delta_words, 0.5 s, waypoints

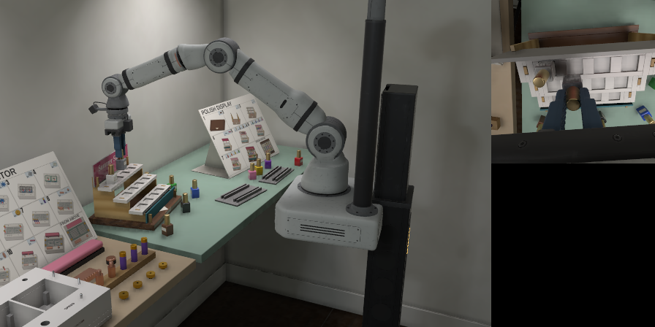R -411 587 1893, 1 100 -1, 21 1 98, 17. Camera 807, 0 31 95, 100 -1 0

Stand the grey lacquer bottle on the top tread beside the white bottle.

R left 14 down 24 away 7 cw 3 tipleft 1 close 6
